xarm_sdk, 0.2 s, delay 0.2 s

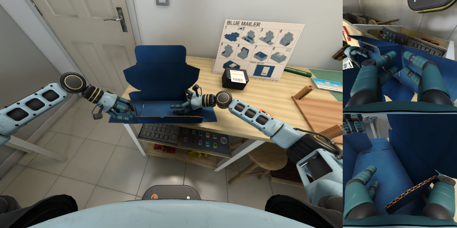R 538 -31 829, 30 88 -36, 95 -32 0, 96, tips 19 -56 131, 19 56 131, -19 56 131, -19 -56 130. L 443 192 849, 0 -64 -77, -1 77 -64, 12, tips 18 14 131, 19 -14 131, -19 -12 130, -19 14 131. Base. Head 0 53. Camera 125 0 1267, 60 0 -80, 0 -100 0
right.set_servo_cartesian([538.3, -31.4, 828.9, 179.8, -69.2, 71.3])
right.set_gripper_position(727)
right.move_thumb(18.5, -55.6, 131.0)
right.move_index(18.6, 56.1, 131.1)
right.move_middle(-18.6, 56.4, 130.7)
right.move_ring(-18.6, -56.4, 130.4)
left.set_servo_cartesian([442.8, 192.2, 849.1, -140.1, -0.1, -179.7])
left.set_gripper_position(89)
left.move_thumb(18.4, 14.1, 131.3)
left.move_index(18.6, -13.8, 130.9)
left.move_middle(-18.6, -12.2, 130.1)
left.move_ring(-18.6, 14.1, 130.9)
base.move(0.0, 0.0, 0.0)
head.move(0.0, 52.9)

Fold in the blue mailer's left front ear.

right.set_servo_cartesian([538.4, -30.6, 821.3, 175.0, -68.7, 75.8])
right.set_gripper_position(716)
right.move_thumb(18.5, -56.2, 130.8)
right.move_index(18.6, 54.9, 131.0)
right.move_middle(-18.6, 56.5, 130.6)
right.move_ring(-18.6, -51.4, 132.4)
left.set_servo_cartesian([456.4, 138.0, 848.8, -140.0, 0.0, -179.5])
left.set_gripper_position(93)
left.move_thumb(18.4, 14.4, 131.7)
left.move_index(18.6, -14.1, 131.5)
left.move_middle(-18.6, -15.2, 131.1)
left.move_ring(-18.6, 14.1, 131.6)
base.move(0.1, 0.1, 0.0)
